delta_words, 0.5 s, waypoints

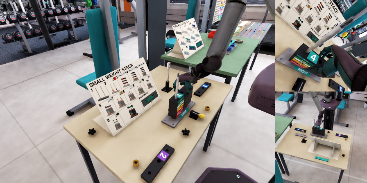R 217 496 712, 4 99 10, -76 -3 65, 40, tips 16 19 125, 24 73 125, 7 74 125, -10 43 56, -22 42 51. Base. Camera 640, -3 56 83, 100 5 0

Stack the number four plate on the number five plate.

R down 2 open 19t500488500i500512500m500512500r500498503l501499501 B500500500
